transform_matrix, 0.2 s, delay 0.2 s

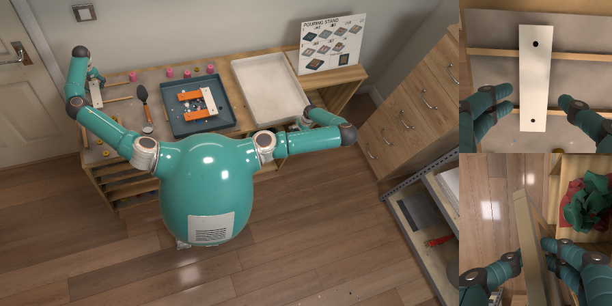R 302 -528 -14, 1 0 -100, 96 27 1, 9, tips 0 -13 144, 12 13 145, -12 12 146. L 574 504 84, 0 0 -100, 20 -98 0, 53, tips 0 35 145, 12 -34 147, -12 -34 147. Base. Camera -519 127 1476, 44 -17 -88, -12 -98 13
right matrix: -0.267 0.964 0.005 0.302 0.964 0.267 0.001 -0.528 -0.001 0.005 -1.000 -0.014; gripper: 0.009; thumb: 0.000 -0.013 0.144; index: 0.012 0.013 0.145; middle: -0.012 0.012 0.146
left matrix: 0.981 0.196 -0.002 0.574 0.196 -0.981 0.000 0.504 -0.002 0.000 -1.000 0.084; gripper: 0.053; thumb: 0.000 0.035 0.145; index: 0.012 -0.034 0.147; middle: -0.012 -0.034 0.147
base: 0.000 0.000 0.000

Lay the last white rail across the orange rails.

right matrix: -0.267 0.964 0.007 0.302 0.964 0.267 -0.001 -0.528 -0.003 0.006 -1.000 -0.014; gripper: 0.000; thumb: 0.000 0.006 0.135; index: 0.012 -0.006 0.137; middle: -0.012 -0.002 0.139
left matrix: 0.979 0.204 -0.001 0.574 0.204 -0.979 0.002 0.505 -0.001 -0.002 -1.000 0.072; index: 0.012 -0.035 0.147; middle: -0.012 -0.035 0.147
